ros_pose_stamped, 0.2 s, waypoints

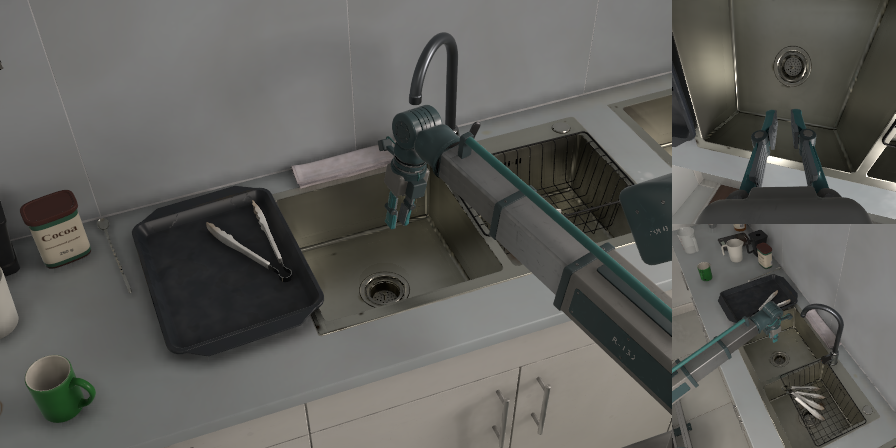R 770 229 244, 6 16 -99, 16 -98 -15, 18. Camera -420 678 1398, 71 -19 -67, -31 -95 -6
pose: {position: {x: 0.7700, y: 0.2287, z: 0.2437}, orientation: {x: -0.993, y: -0.078, z: -0.035, w: 0.079}}
gripper: {position: 0.0179}

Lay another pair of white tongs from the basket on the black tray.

pose: {position: {x: 0.7638, y: 0.1579, z: 0.2387}, orientation: {x: -0.996, y: -0.022, z: 0.005, w: 0.088}}
